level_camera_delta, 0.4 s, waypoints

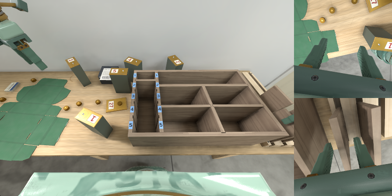R 583 395 169, -1 100 1, 100 1 0, 40. L -377 220 304, 1 100 0, 88 -1 -47, 58. Base. Head 0 54. Camera 549, 0 81 58, 100 0 0

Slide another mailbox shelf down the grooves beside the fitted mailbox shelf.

R500514501500500500500 B500500500
